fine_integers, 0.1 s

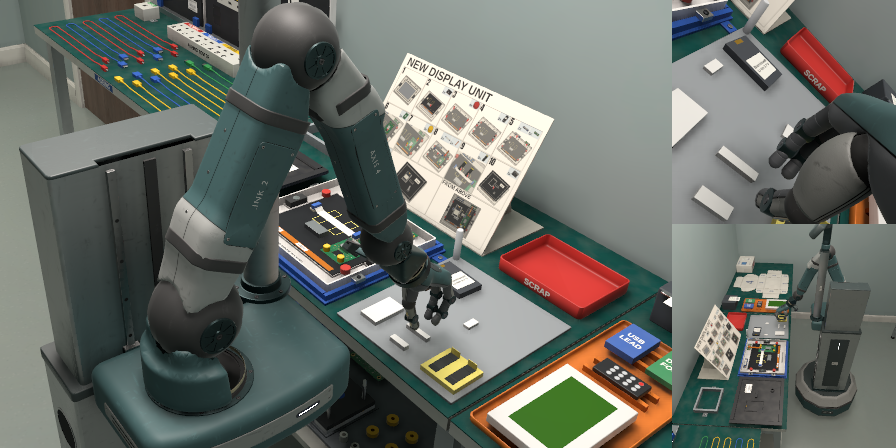R 46 423 65, 1 0 -100, -1 100 0, 21, tips 15 29 124, 21 65 125, 4 65 125. Base. Camera 763 -362 900, -66 54 -53, 61 79 4
4604,42269,6510,-135,31337,68,2106,1535,2892,12390,2105,6502,12535,407,6495,12495,0,0,0

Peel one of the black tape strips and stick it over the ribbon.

4631,42270,6510,-140,31338,68,2088,1543,2864,12394,2102,6496,12500,410,6420,12489,3559,-2,-13
